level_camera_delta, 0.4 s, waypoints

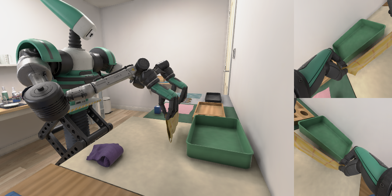R 82 207 574, 1 100 0, 95 -1 -31, 0, tips 15 36 124, 21 48 125, 5 47 125, -13 47 122, -28 50 110. L 169 208 783, 0 100 -2, -88 1 48, 0, tips 16 -32 123, 21 -46 124, 7 -44 124, -13 -47 122, -28 -49 109. Base. Camera 352, -1 22 97, 100 4 0

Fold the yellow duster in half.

R451535518496500485500t504532485i498483492m500492495r500500500l500500500 L452534522493499487500t503473490i498515492m498506497r500500500l500500500 B500500500
